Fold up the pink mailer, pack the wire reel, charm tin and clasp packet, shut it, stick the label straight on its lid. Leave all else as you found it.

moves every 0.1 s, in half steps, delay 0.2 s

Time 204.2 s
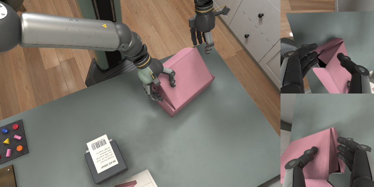C565 R520676337553580472422534448049t500466644i523533646m500533647r477533647e426576324 L559667383522594476524471407050t500535645i523467646m500467647r477467646e592566444

L495494504505468515500
L493494503504468513500
L488496499504468513500
L480496490505468515500
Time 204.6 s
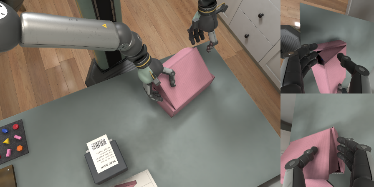C565 R520676337553580472422534448049t500466645i523533646m500533647r477533647e426576324 L558666384515598485553479418050t500535645i523467646m500467647r477467646e592567444

Rt500499501 L465500475504474513500e483504464
L444504449503486507500e456482428
L429506432e441482411
L424506426e435498412
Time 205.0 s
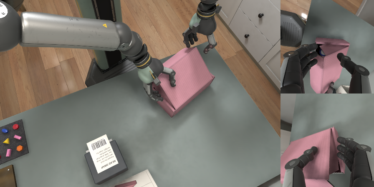C565 R520676337553580471422534448050t500465645i523533646m500533647r477533647e426576324 L551666378509599491569487429050t500535645i523467646m500467647r477467646e588566435

L435506436
L467502469
L493500495
Rt500501499
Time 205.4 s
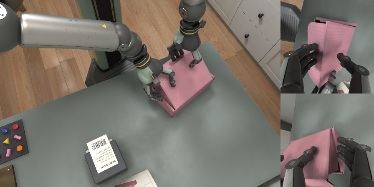C565 R520676337554580472422534448051t500464646i523533646m500533647r477533647e426576324 L538668365509599492569488429050t500535645i523467646m500467647r477466646e577566421

Lr500502501
R494500505500502500500t500501499 L497500508497502499500
R478500515500508500500 L486502518497508499500
R472498520500510500500 L482502522500510500500
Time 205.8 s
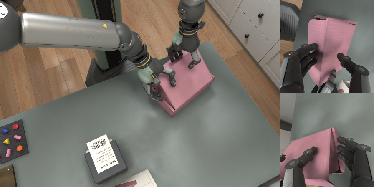C565 R520676337553580471421534449051t500464645i523533646m500533647r477533647e426576324 L538668366509599490568487428050t500535645i523467646m500467647r477466647e577566421

Rt500502500 L489500514500506500500r500501500
hold
Lr500499499
hold
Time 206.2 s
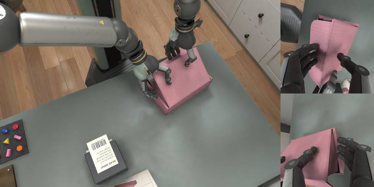C565 R516676339552580469419534452050t500465645i523533646m500533647r477533647e425577323 L536668368508599490565487425050t500535645i523467646m500467647r477468647e577566421

R499498503
hold
L500498504
hold
hold
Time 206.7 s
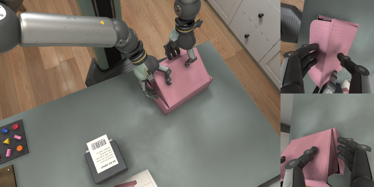C565 R516676339552580469419534452050t500466645i523533646m500533647r477533647e425577323 L536668368508599490565487425050t500535645i523467646m500467647r477467646e577566421

R483500515500512500500 L494498510500510500500
R469500528500520500500 L489498514500520500500
R478498524498514501500 L493498512500514500500
L496498506
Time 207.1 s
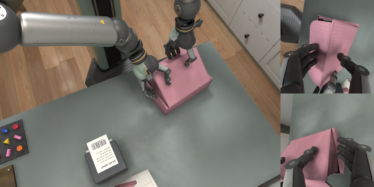C565 R514676341550580466417535457050t500465645i523533646m500533647r477533647e427578324 L535668369508599490561487422050t500535645i523467646m500467647r477467646e578566422

Rt500500501
hold
hold
hold
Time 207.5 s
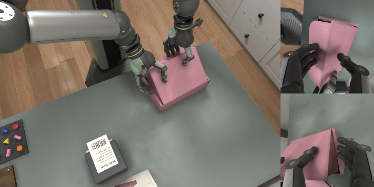C565 R512676343549580464415534460050t500465645i523533646m500533647r477533647e428578324 L534668370507599489558487419050t500535645i523467646m500467647r477466646e578566422

Lr500501501
R504498503t500501500
Lr500501500
Rt500500499 Lr500501500
hold
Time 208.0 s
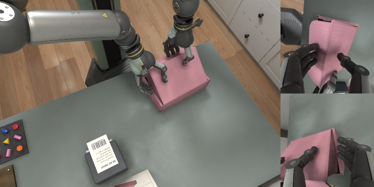C565 R512676343549580464415534460050t500466646i523533646m500533647r477533647e429578324 L534668370507599489558487419050t500535645i523467646m500467647r477466647e578566422

hold
R485500519500510500500 L494500510500510500500
R471500532500516500500 L488500517500518500500
R479498526500512500500 L491498513499512498500
hold
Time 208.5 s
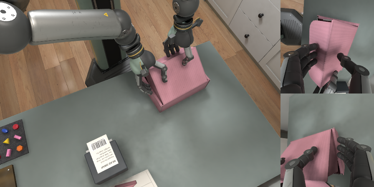C565 R510676345547580462413534465050t500465645i523533646m500533647r477533647e432579324 L533668371507599489554487416050t500535645i523467646m500467647r477467647e578566423

L498498501500502500500
L498500501
hold
hold
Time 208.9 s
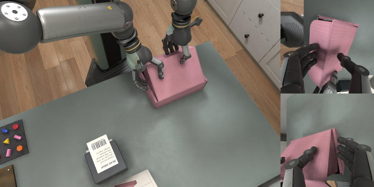C565 R508676347546580460412534468050t500465645i523533646m500533647r477533647e434579325 L532668372507599489550487414050t500535645i523467646m500467647r477467647e578565422

hold
R500492496517498512500 L496498506500504500500
R502484490535496523500 L494498510500510500500
R502478486542494526500e468458498 L492500511500512500500
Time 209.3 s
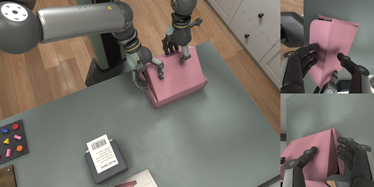C565 R508676347543583464411533469050t500465645i523533646m500533647r477533647e432577324 L532668372506599489549487414050t500535645i523467646m500467647r477467647e578565422

R504480485542492526500e485466501 L493500508500512500500
R505480487541492525500 L495500507
R505482487541494525500
R512484483540492527500
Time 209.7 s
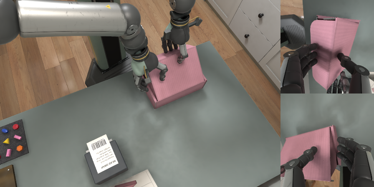C565 R509672344526596494407524473050t500465645i523533646m500533647r477533647e428570324 L531668374505599488542487410051t500535645i523467646m500467647r477467647e578565423

R522490481537486526500
R545502474524476517500 Lt500499499
R566516466506466508500
R580526463491462500500 Lt500498499
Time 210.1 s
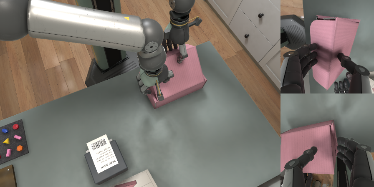C565 R514670339508597521407515468050t500465645i523533646m500533647r477533647e440569326 L531668374506599489542487410051t500536645i523467646m500467647r477467647e578565423

R585532463484460494500 Lt500498500
R579544471482464491500
R573556480484468490500 L499498503
R558572501490480494500
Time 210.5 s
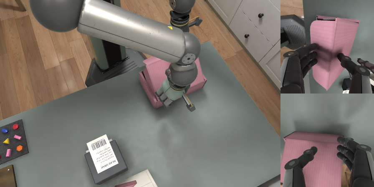C565 R532678331505599515420513441050t500465645i523533646m500533647r477533647e462573335 L531668374505599489542487410051t500535645i523467646m500467647r477467647e578565423

R542580518495490498500
R515560531
R494530534
R489510523
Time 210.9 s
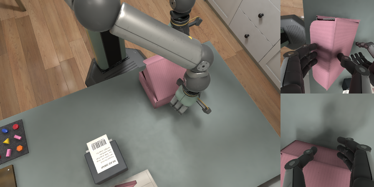C565 R542693333505599511427512432050t500465645i523533646m500533647r477533647e473583343 L531668374505599489542487410050t500535645i523467646m500467647r477467647e578565423

R494502510499500498500
hold
R498498501
hold
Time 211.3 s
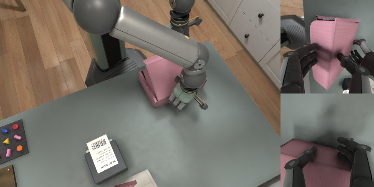C565 R541695336506599511427512432050t500465645i523533646m500533647r477533647e472584342 L531668374505599489542487410050t500535645i523467646m500467647r477467647e578565423

hold
R496498500
L497500499
hold
R496498502
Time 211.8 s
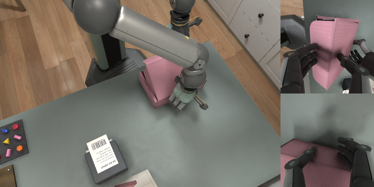C565 R540695336506599511427512432050t500465645i523533646m500533647r477533647e472584341 L531668374505599489542487410050t500534645i523467646m500467647r477467647e578565423

hold
Lt500500501
R497498504 L499506498
R492498506500498500500 L502516490504498503500
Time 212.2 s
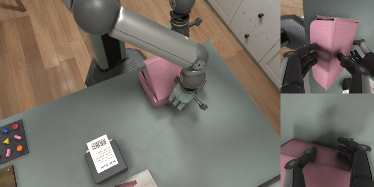C565 R540695336506599511427512432050t500465645i523533646m500533647r477533647e472584341 L531668374505599489542487410050t500534645i523467646m500467647r477467647e578565423

R492498506 L504522485506498504500
L507522479t500499500
L506518481499500498500
L506516488496500497500i500501501
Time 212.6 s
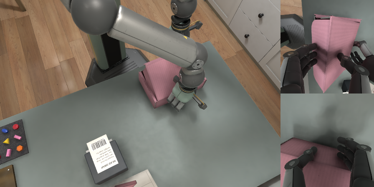C565 R540695336506599511428512432050t500465645i523533646m500533647r477533647e471583341 L531671372504600491543490410051t500535646i523466646m500466647r477466647e578567421

L501516497491498495500
L498518505483498493500t500499499r500501499
Rt500500501 L495522513478500491500i500502500m500502500
L493524517477500489500r500502499e503514501
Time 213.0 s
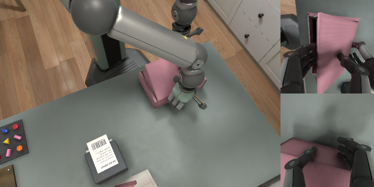C565 R540695336506599511428512432050t500465645i523533646m500533647r477533647e471583341 L533675369507599487543485411051t500535645i523466647m500466647r477466647e577570421

L493522517479500488500r500502500e495514494
Re504498505 L492522520480500490500i500502499e497516493
L491518518e498516496
R499496503 L492512515506500504500t500497500
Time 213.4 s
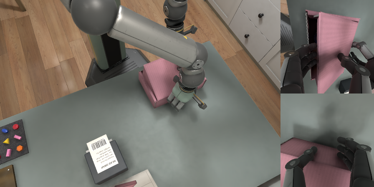C565 R539695337506599511428512432050t500465645i523533646m500533647r477533647e471583341 L531680372514595471541468415052t500536645i523467647m500467647r477467646e577573420

Rt500500499 L493510512514500506500t500498500
L496504506t500494500i500503500m500503500r500502500
Lt500492499
hold
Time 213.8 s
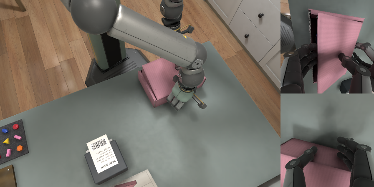C565 R539695337506599511428512432050t500465645i523533646m500533647r477533647e471583341 L530682374513595473542470414054t500538645i523467647m500467647r477467646e577574420

hold
R499454498 L497506508514500506500
R494414496499504498500 L494510512526500512500t500493499
R468412493497518495500 L494508510528500513500m500502499
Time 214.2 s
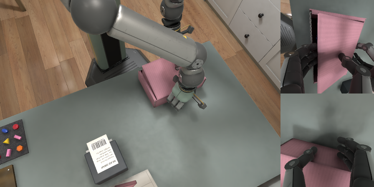C565 R539694337506599511428512432050t500465645i523533646m500533647r477533647e470580340 L530683374512596474542471414053t500538645i523467647m500467647r477467647e577575420

R439434494496536491500 L495510507527500514500t500492499i500504499m500503499r500503500
R420452490494548487500 L497512504523500511500t500490499m500504499
R410462488493556486500 L497512504520500510500i500505499m500505499r500505499
R407464487493558486500 L497512504514500506500t500487499i500507499m500507499
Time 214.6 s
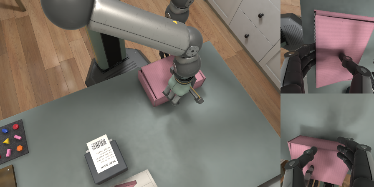C565 R531677335513599506417514446050t500465645i523533646m500533647r477533647e451570330 L529685376504600492544491411056t500540645i523466647m500466647r477466647e577576420

R409466491493558486500 L499510503i500503499m500503499
R412466492493558486500 L499508503t500502501i500497501m500497501r500497501
R419470493494554487500 Lt500504501i500496501m500496501r500496501
R452482497497532495500 Lt500505501m500496501
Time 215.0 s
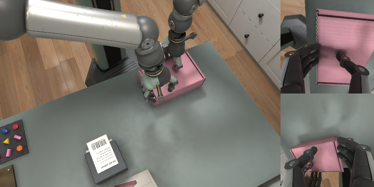C565 R513670332523597494404522481050t500465645i523533646m500533647r477533647e430569325 L529686376501600499544499410044t500531644i523470646m500470646r477471646e576577419

R489496501500508500500 Lt500505501i500495501m500495501
Lt500505501
Lt500505501i500498500m500498500
Li500501500m500501500
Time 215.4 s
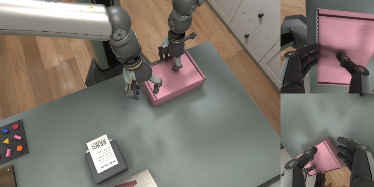C565 R502666330527595485404527504050t500465645i523533646m500533647r477533647e418568324 L529686376501600499544499410049t500533644i523466647m500466647r477467647e576577419

L499498503500500500500t500506502
Lt500507502
L500500500
Lt500503501
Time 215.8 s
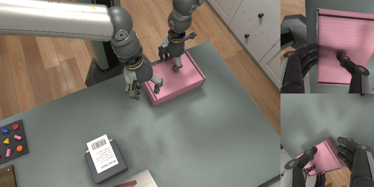C565 R502666330526595485404527504050t500465645i523533646m500533647r477533647e418568324 L529686376501600499544498410052t500535645i523466647m500466647r477467647e576577419

Lt500503500
Lt500502500
L504502503
R500496500499502498500 L504504505504500503500t500501500
L504504505
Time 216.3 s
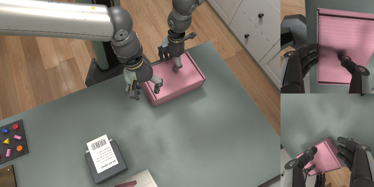C565 R502666330526595485404527504050t500465645i523533646m500533647r477533647e418568324 L529686376501600499544498410052t500536645i523466647m500466647r477467647e576577419

Lt500501500
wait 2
Lt500501500
Lt500500499
R503500505 Lt500499500
hold
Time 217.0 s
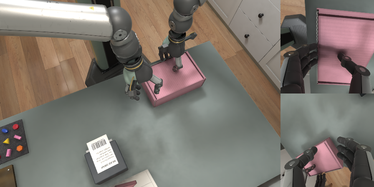C565 R502666330527595485404528505050t500465645i523533646m500533647r477533647e418568324 L529686376500600499544499410052t500536645i523466647m500466647r477467647e576577419

hold
hold
R488498499498524487500t500502500i500498500m500498500r500497500 L510464502t500499501
R476496496499546474500t500506500i500494500m500494500r500494500 L518430496
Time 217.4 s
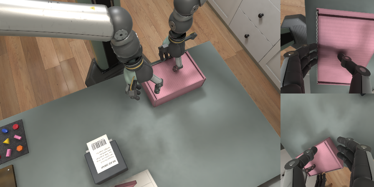C565 R503666331527595485404528505050t500465645i523533646m500533647r477533647e418568324 L529686376500600499544500410052t500536645i523466647m500466647r477467647e576577419

R468496498500554469500t500509500i500491500m500491500r500491500 L541430478
R469496500500552469500t500511500i500489500m500489500 L563454465
R471498496500554469500t500505500i500495500m500495500r500494500 L578466455
R475498494502554468500t500505500i500495500m500495500r500495500e455522508 L582470454
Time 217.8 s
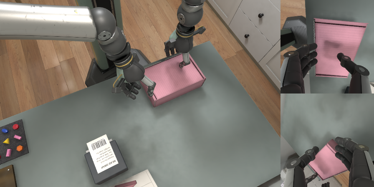C565 R498666329537589474417545534038t500471645i523527646m500526647r477526647e408572324 L536675372500600500544500410051t500535645i523466647m500466647r477467647e579570422

R474500497504552467500t500502500i500499500m500499500r500498500 L580470454
R474498497504550467500t500510498i500495499m500495499r500495499 L571472459
R474500497506550466500t500502500i500498500m500499500r500498500 L543482475499502498500
R479500497509548463500t500504499i500498499m500497499r500496499 L513494494
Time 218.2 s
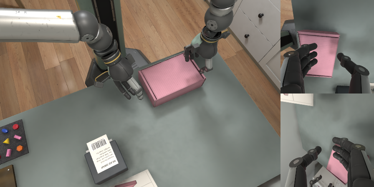C565 R491665327545578457456561566025t500478644i523521646m500521646r477521647e394579327 L555667361499600501544501410051t500535645i523466647m500466647r477467647e579565424

R481502498511546459500t500498501i500500501m500501500r500501500
R483502497514542460500r500501500 L500498504
R485502496516540459500m500501501
R488502497515538457500e448548534
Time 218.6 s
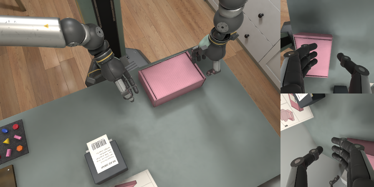C565 R487666326550569447500561579023t500479644i523520647m500520646r477519646e382587332 L557667360500600501543501410051t500535645i523466647m500466647r477467647e579565424

R488502494516536455500e458552532 Le496494495
R489504492518536451500
R491502491518534451500
R489504492518532451500
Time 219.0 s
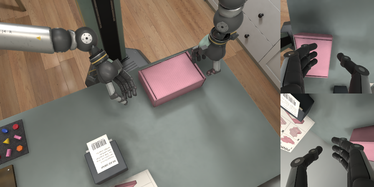C565 R484667324554560441537546581024t500479645i523520647m500520647r477520646e374594337 L557667360500600500543500410051t500535645i523466647m500466647r477467647e579565424

R490504494520532450500
R490504494522530449500
R488502493523530451500
R485502492526530452500
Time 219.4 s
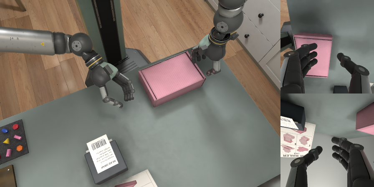C565 R482668322559549436567514573024t500478645i523520647m500520647r477520646e373602340 L557667360500600501543501410051t500535645i523466647m500466647r477467647e579564423

R485502492527526451500
R483502493527526451500e495506504
R479500493531524454500e493494503
R478500491533522453500
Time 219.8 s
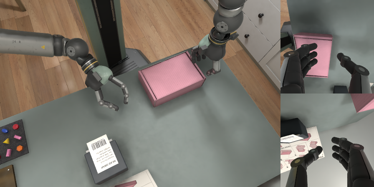C565 R478669319562539432579467552024t500478645i523520647m500520647r477520646e372606342 L557667360500600501543501410051t500535645i523466647m500466647r477467647e579564423

R475500490535520452500
R473500491535518454500
R470498488535516454500
R469498486536516451500
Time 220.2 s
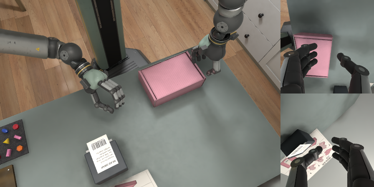C565 R472669317565535432566430527024t500478645i523520647m500520647r477520646e367603345 L557667360500600501543501410051t500535645i523466647m500466647r477467647e579564423

R464498482537514453500
R457498476537510453500
R444496467536504456500
R432494455531498463500
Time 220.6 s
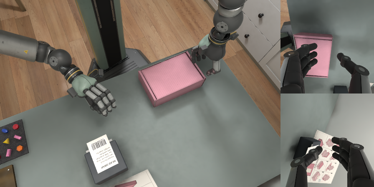C565 R464669312570529434538407498024t500478645i523520647m500520647r477520646e360598349 L557667360500600501543501410051t500535645i523466647m500466647r477467647e579564423

R424494444518486478500
R422496440509478491500
R450496460504484498500
R483496488
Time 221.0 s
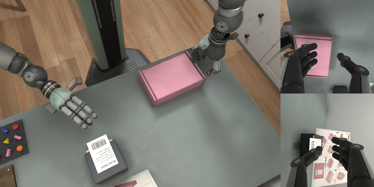C565 R448669300580526445521403485024t500478645i523520647m500520647r477520646e352587355 L557667360500600501543500410051t500535645i523466647m500466647r477467647e579564423

hold
hold
hold
hold
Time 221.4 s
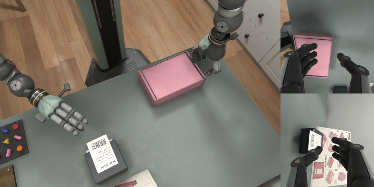C565 R446668298581526448522403485024t500478645i523520647m500520647r477520646e351586356 L557667360500600501543501410051t500535645i523466647m500466647r477467647e579564424

R506534499 L500512487t500496500i500504500m500504500r500504500
R514568493 L501526475t500494500i500506500m500506500r500505500
R518580491e550564460 L502520481r500506500
R518574491e551558464 Lt500496499i500502499m500502499r500502499
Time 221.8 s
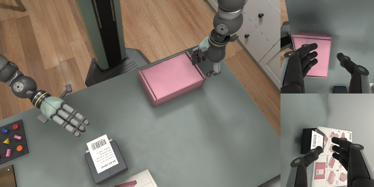C565 R447676298581526448522403486024t500478645i523520647m500520647r477520646e355592352 L557670357500600501543501410046t500532645i523469647m500469647r477470647e577566421

R523546489 Lt500489497i500506499m500506499r500506499
R530524488 Lt500497500i500502500m500502500r500501500
R531508485 Lt500493498i500504499m500504499r500504499
R526502485 Lt500503501i500499500m500499500r500499500
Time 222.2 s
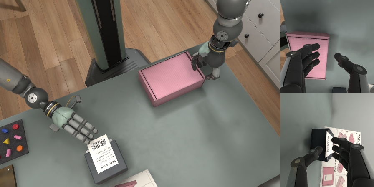C565 R453688294581526448521403486024t500478645i523520647m500520647r477520646e364602347 L557670356500600501543501410033t500525644i523474646m500474646r477475646e576567420

R515498490 Li500499500m500499500
L499500503
hold
hold
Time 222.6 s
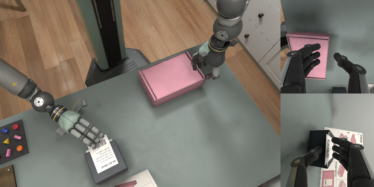C565 R456688292581526448522403486024t500478645i523520647m500520647r477520646e366603345 L557671356500600501543501410035t500527645i523474646m500474646r477474646e576567420

hold
R501498502
L502498504
L502498504
L502498504
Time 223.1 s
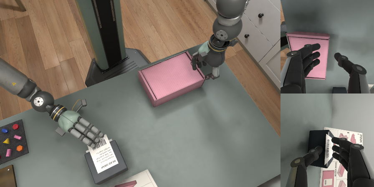C565 R456688292581526448522403486024t500478645i523520647m500520647r477520646e366603345 L557670356500600501543500410036t500527645i523474646m500474646r477474646e576567420

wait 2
Rt500509500m500491500
Rt500521495m500484494
Rm500483493
Rm500485493
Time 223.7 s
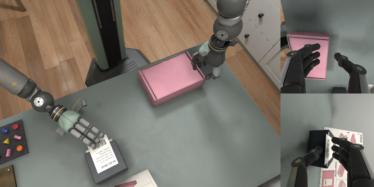C565 R456688292581526448522403486016t500482645i523520647m500516647r477520646e366603345 L558670356500600501543501410036t500527645i523474646m500474646r477474646e577567420

Rt500510497m500486494
Rt500514494m500486493
Rm500486493
hold
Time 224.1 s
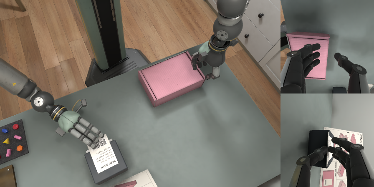C565 R456688292581526448522403486000t500494643i523520647m500508643r477520646e366603345 L557670356500600501543501410036t500527645i523474646m500474646r477474646e577567420

hold
R502474504t500511494
R502450504
R500440504
